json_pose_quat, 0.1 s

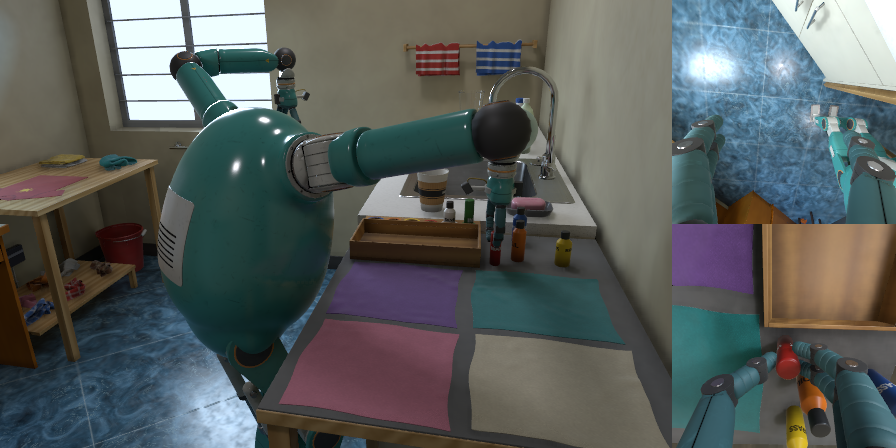R 419 -334 67, 0 1 -100, 67 74 1, 15, tips 0 -15 146, 12 17 147, -12 18 147. L 319 454 206, 0 0 -100, 0 -100 0, 126, tips 0 75 145, 12 -74 147, -12 -74 147. Base. Camera -469 -1082 524, 49 80 -35, 84 -54 -4
{"right": {"position": [0.419, -0.334, 0.067], "rotation": [0.003, -0.358, -0.934, -0.004], "gripper": 0.015, "thumb": [0.000, -0.015, 0.146], "index": [0.012, 0.017, 0.147], "middle": [-0.012, 0.018, 0.147]}, "left": {"position": [0.319, 0.454, 0.206], "rotation": [0.000, 1.000, 0.000, 0.000], "gripper": 0.126, "thumb": [0.000, 0.075, 0.145], "index": [0.012, -0.074, 0.147], "middle": [-0.012, -0.074, 0.147]}, "base": [0.000, 0.000, 0.000]}

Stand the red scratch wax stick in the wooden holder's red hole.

{"right": {"position": [0.419, -0.334, 0.078], "rotation": [0.002, -0.359, -0.933, -0.004], "gripper": 0.001, "thumb": [0.000, -0.007, 0.143], "index": [0.012, 0.012, 0.145], "middle": [-0.012, 0.011, 0.145]}}
